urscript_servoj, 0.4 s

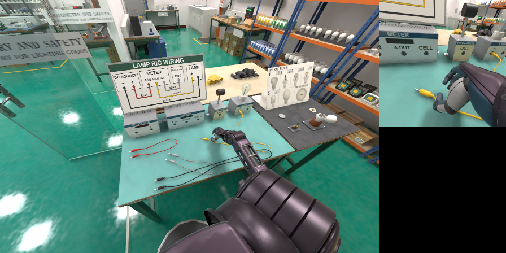R joints -14 32 25 98 39 -48 42, 426 -425 841, 42 37 -83, 67 -75 1, 12, tips 14 22 91, 14 57 91, 5 36 62, -8 34 55, -18 33 50. Torso joints 720. Base. Camera 115 -49 1441, 56 -39 -74, -57 -82 0
servoj([-0.2448, 0.5525, 0.4323, 1.7157, 0.6803, -0.8322, 0.7356])
rq_move(217)
set_thumb([0.014, 0.022, 0.091])
set_index([0.014, 0.057, 0.091])
set_middle([0.005, 0.036, 0.062])
set_ring([-0.008, 0.034, 0.055])
set_little([-0.018, 0.033, 0.050])
set_torso([0.720])
set_base([0.000, 0.000, 0.0000])

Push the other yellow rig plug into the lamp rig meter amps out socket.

servoj([-0.1794, 0.5079, 0.3732, 1.6567, 0.6139, -0.8027, 0.7372])
rq_move(216)
set_thumb([0.014, 0.021, 0.091])
set_ring([-0.008, 0.035, 0.055])
set_base([0.000, 0.000, -0.0002])
